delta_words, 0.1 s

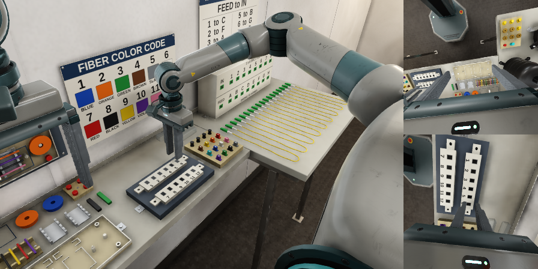R -87 561 717, 0 100 0, -76 0 64, 27. L -230 310 277, 0 100 0, -65 0 -76, 128. Base. Camera 627, 0 56 83, 100 0 0

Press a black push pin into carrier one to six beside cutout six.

R right 32 away 58 tipaway 0 L away 1 tipaway 0 B500500500
